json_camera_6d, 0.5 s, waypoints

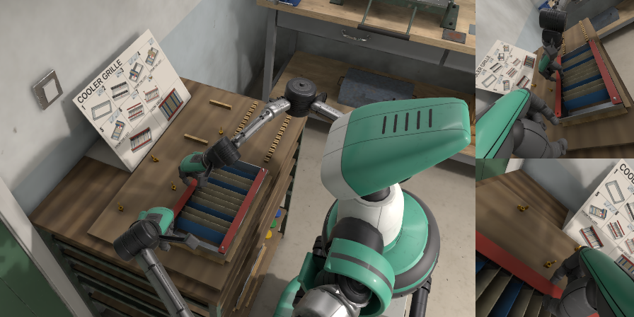R -136 79 1266, -3 64 77, -90 -35 26, 8, tips 16 31 124, 16 62 125, 7 45 63, -10 43 56, -22 42 51. L -166 192 998, 1 62 79, -8 79 -61, 12, tips 15 -28 124, 15 -66 126, 7 -44 74, -10 -40 66, -21 -39 60. Base. Camera 1080, 1 -66 -75
{"right": {"position": [-0.136, 0.079, 1.266], "rotation": [-0.432, 0.684, -0.588, -0.901, -0.349, 0.257], "gripper": 0.008, "thumb": [0.016, 0.031, 0.124], "index": [0.016, 0.062, 0.125], "middle": [0.007, 0.045, 0.063], "ring": [-0.010, 0.043, 0.056], "little": [-0.022, 0.042, 0.051]}, "left": {"position": [-0.166, 0.192, 0.998], "rotation": [0.997, 0.055, -0.057, -0.078, 0.786, -0.614], "gripper": 0.012, "thumb": [0.015, -0.028, 0.124], "index": [0.015, -0.066, 0.126], "middle": [0.007, -0.044, 0.074], "ring": [-0.010, -0.040, 0.066], "little": [-0.021, -0.039, 0.060]}, "base": [0.000, 0.000, 0.000]}

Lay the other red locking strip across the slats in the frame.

{"right": {"position": [-0.135, 0.077, 1.263], "rotation": [-0.409, 0.693, -0.594, -0.912, -0.331, 0.243], "gripper": 0.000, "thumb": [0.018, 0.049, 0.118], "index": [0.019, 0.045, 0.119], "middle": [0.007, 0.045, 0.063], "ring": [-0.010, 0.043, 0.056], "little": [-0.022, 0.042, 0.050]}, "left": {"position": [-0.166, 0.192, 0.998], "rotation": [0.997, 0.055, -0.057, -0.078, 0.786, -0.614], "gripper": 0.012, "thumb": [0.015, -0.027, 0.124], "index": [0.015, -0.066, 0.125], "middle": [0.007, -0.044, 0.074], "ring": [-0.010, -0.041, 0.066], "little": [-0.021, -0.039, 0.060]}, "base": [0.000, 0.000, 0.000]}
